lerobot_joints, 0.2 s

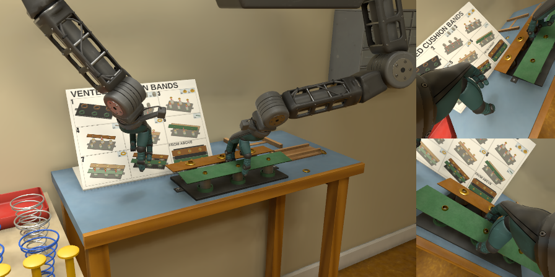R joints -11 20 -81 101 -46 -69 86, 117 56 54, 0 7 -100, 99 17 1, 51, tips 15 13 124, 24 79 125, 6 79 125, -10 40 66. L joints -12 88 -81 125 -64 -42 121, 111 332 110, -1 -1 -100, -94 34 0, 51, tips 15 -14 125, 24 -80 125, 7 -80 125, -10 -40 66. Torso joints 634. Base. Camera -888 511 500, 89 -32 -31, -34 -94 0
{"right_j1.pos": -11.2, "right_j2.pos": 19.7, "right_j3.pos": -81.5, "right_j4.pos": 101.0, "right_j5.pos": -45.8, "right_j6.pos": -69.1, "right_j7.pos": 85.5, "right_grip.pos": 53, "right_thumb_x.pos": 15.4, "right_thumb_y.pos": 13.3, "right_thumb_z.pos": 124.2, "right_index_x.pos": 23.6, "right_index_y.pos": 78.9, "right_index_z.pos": 125.3, "right_middle_x.pos": 6.4, "right_middle_y.pos": 79.0, "right_middle_z.pos": 125.0, "right_ring_x.pos": -10.1, "right_ring_y.pos": 40.5, "right_ring_z.pos": 66.1, "left_j1.pos": -11.9, "left_j2.pos": 87.5, "left_j3.pos": -81.3, "left_j4.pos": 124.6, "left_j5.pos": -64.4, "left_j6.pos": -42.1, "left_j7.pos": 121.4, "left_grip.pos": 53, "left_thumb_x.pos": 14.7, "left_thumb_y.pos": -13.7, "left_thumb_z.pos": 124.5, "left_index_x.pos": 23.6, "left_index_y.pos": -79.9, "left_index_z.pos": 125.5, "left_middle_x.pos": 6.6, "left_middle_y.pos": -79.9, "left_middle_z.pos": 125.2, "left_ring_x.pos": -9.9, "left_ring_y.pos": -40.1, "left_ring_z.pos": 66.0, "t1.pos": 634.5, "forward.pos": 0.0, "left.pos": 0.0, "turn_left.pos": 0.0}

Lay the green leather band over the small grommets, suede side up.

{"right_j1.pos": -11.2, "right_j2.pos": 19.7, "right_j3.pos": -81.5, "right_j4.pos": 101.0, "right_j5.pos": -45.8, "right_j6.pos": -69.1, "right_j7.pos": 85.5, "right_grip.pos": 55, "right_thumb_x.pos": 14.9, "right_thumb_y.pos": 11.0, "right_thumb_z.pos": 124.2, "right_index_x.pos": 23.6, "right_index_y.pos": 83.4, "right_index_z.pos": 125.3, "right_middle_x.pos": 6.4, "right_middle_y.pos": 83.5, "right_middle_z.pos": 125.0, "right_ring_x.pos": -10.1, "right_ring_y.pos": 40.5, "right_ring_z.pos": 66.2, "left_j1.pos": -11.9, "left_j2.pos": 87.5, "left_j3.pos": -81.3, "left_j4.pos": 124.7, "left_j5.pos": -64.4, "left_j6.pos": -42.1, "left_j7.pos": 121.4, "left_grip.pos": 53, "left_thumb_x.pos": 14.8, "left_thumb_y.pos": -13.2, "left_thumb_z.pos": 124.5, "left_index_x.pos": 23.6, "left_index_y.pos": -79.7, "left_index_z.pos": 125.5, "left_middle_x.pos": 6.6, "left_middle_y.pos": -80.1, "left_middle_z.pos": 125.2, "left_ring_x.pos": -9.9, "left_ring_y.pos": -40.1, "left_ring_z.pos": 65.4, "t1.pos": 634.5, "forward.pos": 0.0, "left.pos": 0.0, "turn_left.pos": 0.0}
